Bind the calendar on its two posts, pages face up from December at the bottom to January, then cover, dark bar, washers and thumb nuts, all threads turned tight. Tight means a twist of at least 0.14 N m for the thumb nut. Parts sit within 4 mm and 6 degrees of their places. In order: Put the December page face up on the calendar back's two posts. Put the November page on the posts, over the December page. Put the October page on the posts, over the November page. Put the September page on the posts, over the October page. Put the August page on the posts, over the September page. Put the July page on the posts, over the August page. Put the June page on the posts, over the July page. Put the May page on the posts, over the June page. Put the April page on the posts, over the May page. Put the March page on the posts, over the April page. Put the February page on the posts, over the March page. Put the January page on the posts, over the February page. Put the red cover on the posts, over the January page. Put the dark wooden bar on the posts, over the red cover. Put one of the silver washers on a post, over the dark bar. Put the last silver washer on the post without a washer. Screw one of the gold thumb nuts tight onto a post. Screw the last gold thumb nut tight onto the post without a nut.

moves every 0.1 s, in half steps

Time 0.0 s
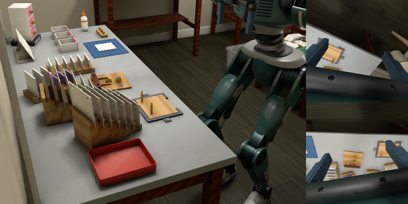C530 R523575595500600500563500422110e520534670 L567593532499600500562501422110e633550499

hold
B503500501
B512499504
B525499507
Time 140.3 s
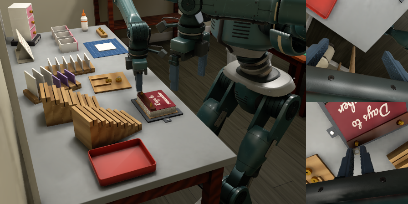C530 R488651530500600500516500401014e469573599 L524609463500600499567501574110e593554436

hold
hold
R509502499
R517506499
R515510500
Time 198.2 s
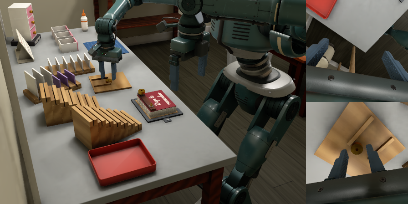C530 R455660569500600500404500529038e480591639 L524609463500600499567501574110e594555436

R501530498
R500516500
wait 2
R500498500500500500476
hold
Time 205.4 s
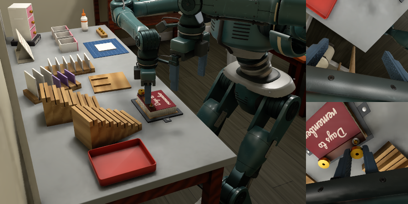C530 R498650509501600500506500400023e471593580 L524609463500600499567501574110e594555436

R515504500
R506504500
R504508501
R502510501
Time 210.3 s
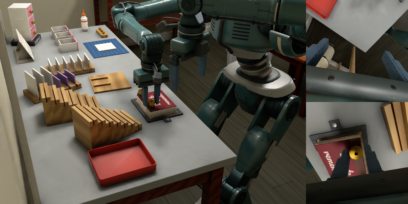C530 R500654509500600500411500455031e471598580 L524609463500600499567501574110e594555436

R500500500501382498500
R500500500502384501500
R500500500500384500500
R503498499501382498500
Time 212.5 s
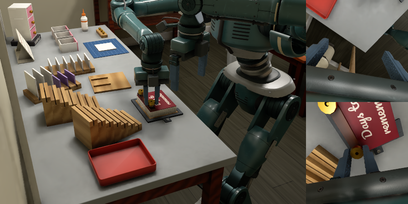C530 R500653509500600500599500516024e471592579 L524609463500600499567501574110e594555436

R498500499499594502500
R498500499499616502500e500502500
R498500499499618502500
R498500499499616502500
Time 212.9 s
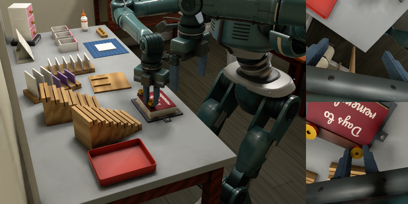C530 R500653509501600500584500446023e471593579 L524609463500600499567501574110e594555436

R498500499499616502500
R498500499499616502500
R498500499499618504500
R498500499499618504500
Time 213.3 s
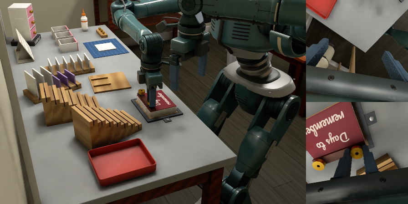C530 R500653509501600500516500401023e471595579 L524609463500600499567501574110e594555436

R498500499499616502500
R498500499499616502500
R498502499499616502500
R498502499499616502500e499502504
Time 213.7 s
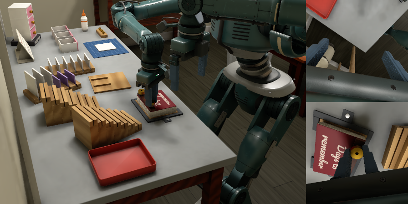C530 R500653509501600500446501416023e471597579 L524609463500600499567501574110e594555436

R498502499499616502500
R498502499499618504500
R498502499499618504500
R498502499499616504500
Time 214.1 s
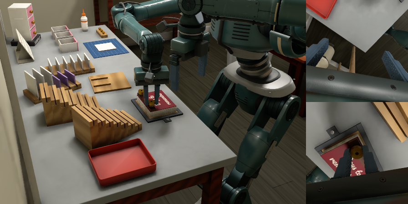C530 R500653509501600500400501494023e472598580 L524609463500600499567501574110e594555436

R498502499499616502500
R498502499499618502500
R498502499499618504500
R498502499499618504500
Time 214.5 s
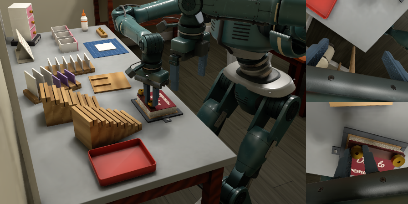C530 R500653509501600500428501570023e472601580 L524609463500600499567501574110e594555436

R498502499499618502500
R498502499499618502500
R498502499499618502500
R498502499499616502500
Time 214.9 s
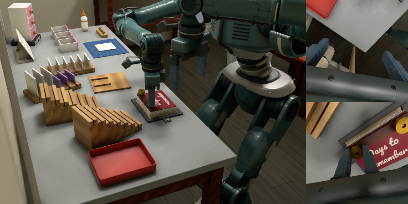C530 R500653509500600500504500600023e473604580 L524609463500600499567501574110e594555436

R497502501499618502500
R497502501499616502500
R497502501499600502510
R498502499499524502508
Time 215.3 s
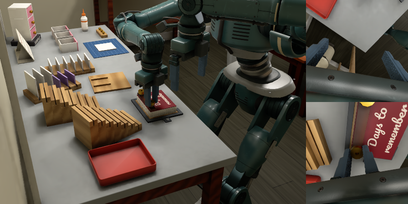C530 R500653509501600500569500573023e474608580 L524609463500600499567501574110e594555436

R498502499502440501500
R500500500502392501500
R500500500500384500500
R502500501501384498500
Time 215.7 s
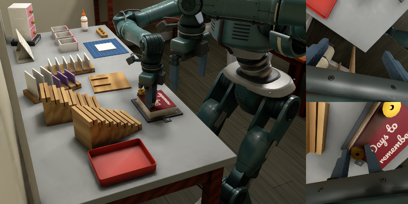C530 R500654509500600500525500597031e473605580 L524609463500600499567501574110e594555436

R500498500501384498500
R500500500501382498500
R500500500500384500500
R500500500500382500500
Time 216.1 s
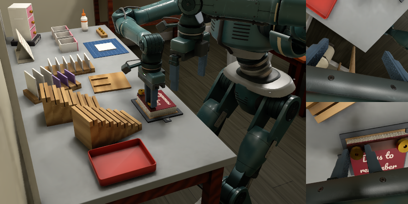C530 R500654509500600500445500583031e472602580 L524609463500600499567501574110e594555436

R500500500503384499500
R500500500503382499500e496480499
R501500498501384498500
R500500500501382498500
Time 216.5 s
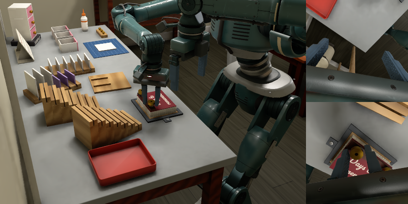C530 R500654509500600500401500515031e472599580 L524609463500600499567501574110e594555436

R500500500500384500500
R500498500500384500500
R500500500501384498500
R500500500503384499500
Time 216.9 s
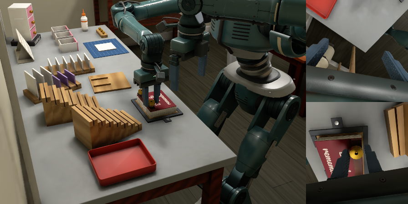C530 R500653509500600500422500437031e471597580 L524609463500600499567501574110e594555436

R500500500501382498500
R502500501501382498500
R500500500500382500500
R500500500500384500500
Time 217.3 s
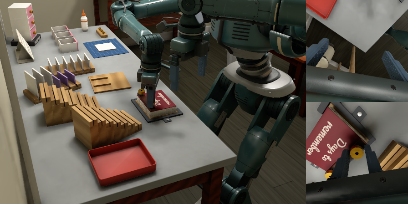C530 R500654509500600500495500400031e471595579 L524609463500600499567501574110e594555436

R500498500502382501500
R500500500503384499500
R501500498503384499500
R500500500501384498500
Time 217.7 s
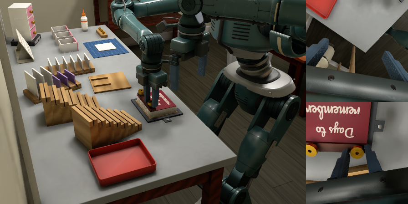C530 R500654509500600500571500429031e471593579 L524609463500600499567501574110e594555436

R500500500501382498500
R500500500500382500500
R500500500500390500500
R500500500500430500500
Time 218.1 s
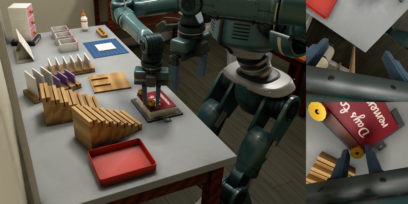C530 R500653509500600500600500504031e471592579 L524609463500600499567501574110e594555436

R500500500500474500500
hold
R500500500500500500483
hold
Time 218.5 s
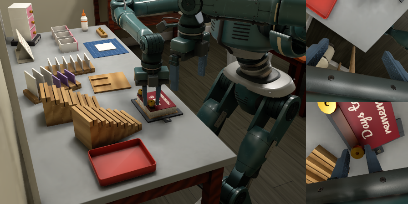C530 R500653509500600500599500516029e471592579 L524609463500600499567501574110e594555436

hold
hold
hold
hold
R498500499500546500500
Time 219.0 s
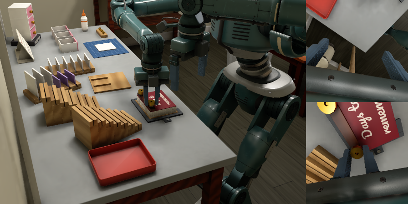C530 R500653509500600500599500513024e471592579 L524609463500600499567501574110e594555436

R498500499500594500500
R498500499499614502500
R498500499499616502500e500500500
R498500499499618502500
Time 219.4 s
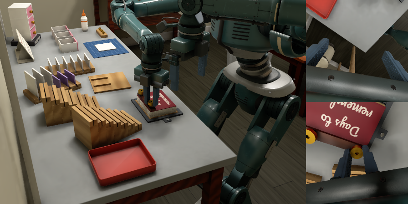C530 R500653509501600500578500438023e471593579 L524608463500600499567501574110e594555436

R498500499499618502500
R498500499499618502500
R498500499499618502500
R498500499499618502500
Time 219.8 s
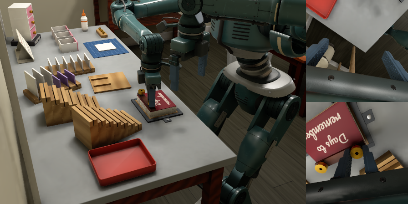C530 R500653509501600500516500401023e471594579 L524609463500600499567501574110e594555436

R498500499499618502500
R498500499499616502500
R498500499499618502500
R498500499499618504500
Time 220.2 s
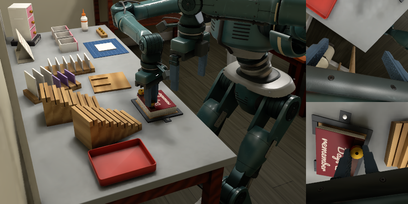C530 R500653509501600500438501422023e471597580 L524609463500600499567501574110e594555436

R499502497499618504500
R499502497499616504500
R499502497497616501500e499502502
R498502499497616501500
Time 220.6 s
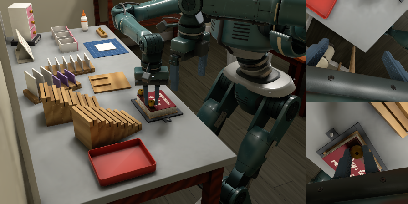C530 R500654509501600500400501504023e472598580 L524609464500600499567501574110e594555436

R498502499499618504500
R498502499499618504500
R498502499499618502500
R496502499499618502500
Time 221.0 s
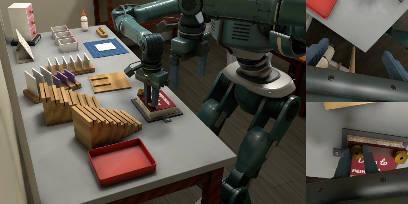C530 R500654509501600500437501577023e472601580 L524609463500600499567501574110e594555436

R496502499499616502500
R496502499499616502500
R496502499499618502500
R496502499499618504500
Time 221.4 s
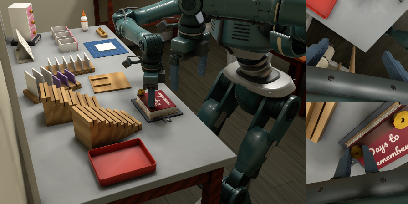C530 R500654509501600500515500599023e473604580 L524609463500600499567501574110e594555436

R496502501501618504500
R497502501501616503500
R497502501499600502510
R497502501499524502508
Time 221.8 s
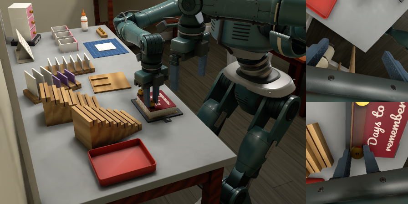C530 R500654509500600500574500567026e474607580 L524609463500600499567501574110e594555436

R498502499500440500500
R500500500503394499500
R500500500503384499500
R500498500500382500500
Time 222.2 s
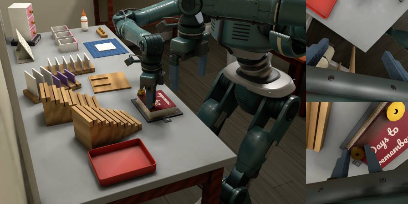C530 R500654509500600500515500599031e473605580 L524609463500600499567501574110e594555436

R500500500500382500500
R500500500501384498500
R500500500501384498500
R500500500501384498500
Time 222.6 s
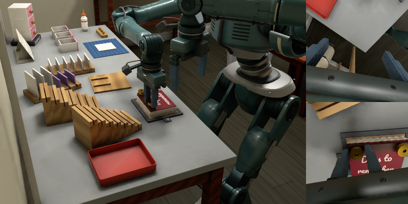C530 R500654509500600500437500578031e472602580 L524609463500600499567501574110e594555436

R502500501500382500500
R501500498500382500500
R501500498503384499500
R500500500503384499500
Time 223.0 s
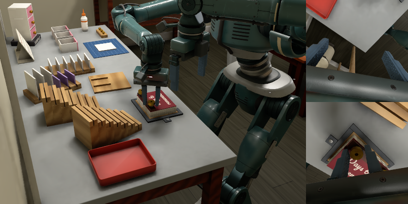C530 R500654509500600500400500505031e472599580 L524609463500600499567501574110e594555436

R500498500501382498500
R500498500501382498500
R500500500500384500500
R500500500500384500500
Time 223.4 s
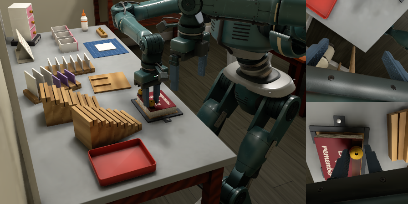C530 R500654509500600500423500437031e471597579 L524609463500600499567501574110e594555436

R500500500501384498500
R500500500503382499500
R500500500503382499500
R500500500500384500500
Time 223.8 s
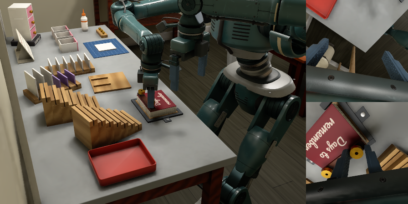C530 R500654509500600500505500400031e471595579 L524609463500600499567501574110e594555436

R500500500500384500500
R500500500501382498500
R500500500503384499500
R500500500503382499500e498482499
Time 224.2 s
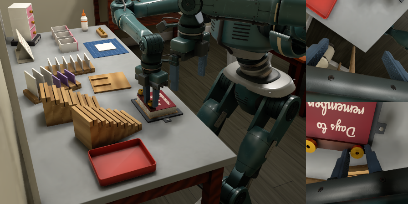C530 R500654509500600500571500429031e471594579 L524609463500600499567501574110e594555436

R500500500501384498500
R500498500500384500500
R500500500500390500500
R500500500500428500500
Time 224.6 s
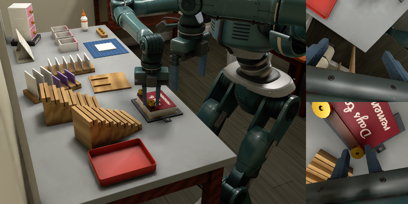C530 R500654509500600500600500504031e471591579 L524609463500600499567501574110e594555436

R500500500
R500500500500496500500
R500500500500500500483
hold
